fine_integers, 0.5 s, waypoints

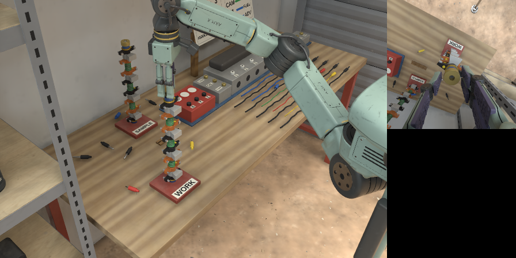R 726 196 1098, 0 0 -100, -59 81 0, 39. Base. Camera -54 735 1674, 62 -50 -61, -63 -78 0
72580,19595,109769,9699,-29871,18,3873,0,0,0

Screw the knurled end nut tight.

72582,19605,109785,6024,-30821,2,2675,-2,19,0
